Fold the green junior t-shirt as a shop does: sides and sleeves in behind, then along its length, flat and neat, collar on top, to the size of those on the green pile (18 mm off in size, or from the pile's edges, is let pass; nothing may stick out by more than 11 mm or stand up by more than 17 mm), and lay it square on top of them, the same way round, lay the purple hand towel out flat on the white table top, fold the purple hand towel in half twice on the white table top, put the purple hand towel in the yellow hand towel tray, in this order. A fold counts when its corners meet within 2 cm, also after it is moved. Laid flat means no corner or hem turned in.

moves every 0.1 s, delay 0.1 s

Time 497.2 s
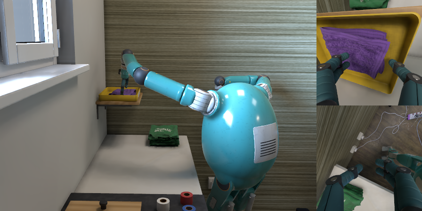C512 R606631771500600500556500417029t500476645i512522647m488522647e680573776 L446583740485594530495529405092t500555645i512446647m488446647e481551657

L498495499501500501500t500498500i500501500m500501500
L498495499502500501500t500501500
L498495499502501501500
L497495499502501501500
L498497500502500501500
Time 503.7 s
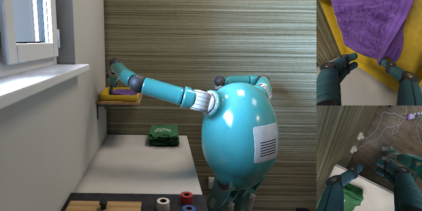C512 R606631771500600500556500417029t500476645i512522647m488522647e680573776 L428585744483575564487562423052t500535645i512466647m488466646e476560646

L500500500t500499500i500501500m500501500
hold
Lt500501500
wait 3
L500500500499500500500
L500501500498500500500t500498500i500502500m500501500
L500501500497500501500t500495499i500504499m500504499
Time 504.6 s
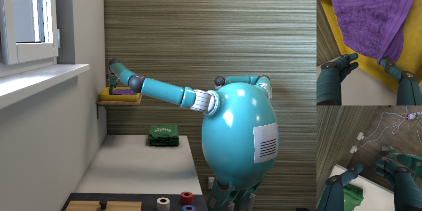C512 R606631771500600500556500417029t500476645i512522647m488522647e680573776 L428585744484576563487562423050t500534645i512467647m488467646e476560647

L499502500495500501500t500499500i500501500m500501500
L499503501494499501500t500496500i500503500m500504500
L500503501494499501500t500500501i500500501m500500501
L499503500493499501500t500496500i500503500m500503500
L500503500493498501500t500501500i500501500m500501500
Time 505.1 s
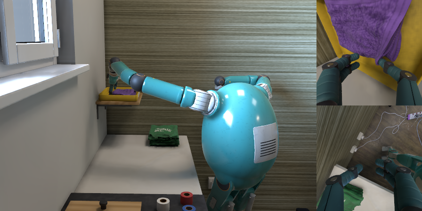C512 R606631771500600500556500417029t500476645i512522647m488522647e680573776 L428586744482580557487555418043t500530645i512470647m488470646e478558651

L500503500494498501500
L499503500494499501500t500500501i500501500m500501500
L499503500493499500500t500499500
L500503501493498501500t500499500
L499504501493498501500t500495499i500504500m500504500
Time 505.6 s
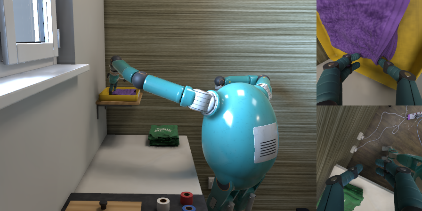C512 R606631771500600500556500417029t500476645i512522647m488522647e680573776 L427588744480587546489544411042t500530646i512471647m488471646e480557658

L499503500494498501500t500499500i500501500m500501500
L500502500495499501500t500496499i500503499m500503499
L500502500496499500500t500500501i500501500m500501500
L500502500497499500500
Lm500500501
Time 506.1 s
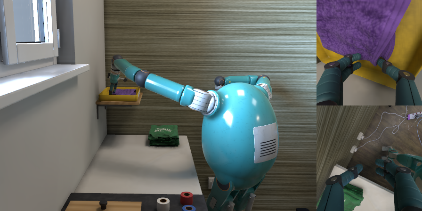C512 R606631771500600500556500417029t500476645i512522647m488522647e680573776 L427590744478591536491535407036t500527645i512474646m488474646e483556664

hold
hold
L500501501t500500499
L500502501
L499502501
L499502500m500501500
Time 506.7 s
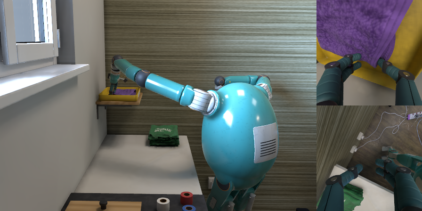C512 R606631771500600500556500417029t500476645i512522647m488522647e680573776 L427590744477591534491533406037t500527645i512474646m488474647e483556665

Lt500496499i500503499m500503499
L500500498t500493499i500505499m500506499
L500499497501500500500t500491498i500507498m500507498
L500499497502500500500t500493498
L500500497503501500500t500494499i500505499m500505499
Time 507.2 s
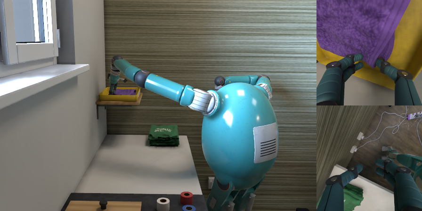C512 R606631771500600500556500417029t500476645i512522647m488522647e680573776 L427590743477591535491534406024t500520644i512479645m488480645e482556664

L500500498503501500500i500504500m500504500
L500499498503501499500t500497500m500504500
L500498498t500497500i500503500m500504500
L500499497502500500500t500496500i500503500
L500499497503500500500i500503500m500503500
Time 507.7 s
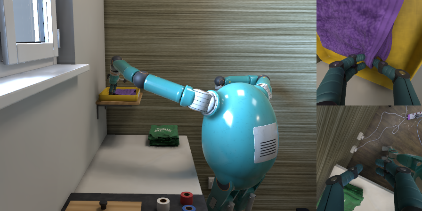C512 R606631771500600500556500417029t500476645i512522647m488522647e680573776 L427590742478589540490539408013t500515643i512484645m488485645e480556659

L499499497503501500500t500497500i500504500m500503500
L499500498503501500500t500497499m500503499
L500500498503501500500t500497499i500504499m500503499
L500499498503501500500t500497499m500503499
L500499498503500500500
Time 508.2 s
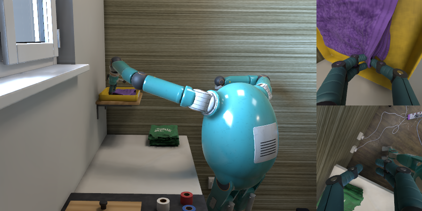C512 R606631771500600500556500417029t500476645i512522647m488522647e680573776 L427590741479587545489544411005t500510642i512489644m488489644e479557654

L500500498502500500500t500498500i500502500m500502500
hold
Lm500502500
L500500500t500498500i500502500m500503500
hold
Li500503500
Lt500497499m500503499
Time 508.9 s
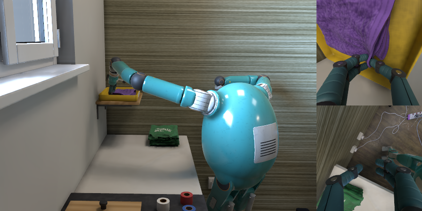C512 R606631771500600500556500417029t500476645i512522647m488522647e680573776 L427589740479586547489546412001t500509643i512491645m488491645e478558651

Lt500496499i500503499
Li500503499
Lm500504499
Li500504499
Lt500496498
hold
Lt500495498
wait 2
L500500500501500500500m500504499
L500499500
L500498499501501499500
L500497500502501499500
L500496500502501499500
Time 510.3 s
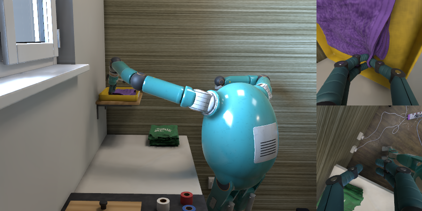C512 R606631771500600500556500417029t500476645i512522647m488522647e680573776 L427589740479585548488547412000t500509644i512491645m488492646e478558651

L500495500503501499500
L500494499504501499500
L500494499504501499500
L500494499504500498500
L501495499504501498500
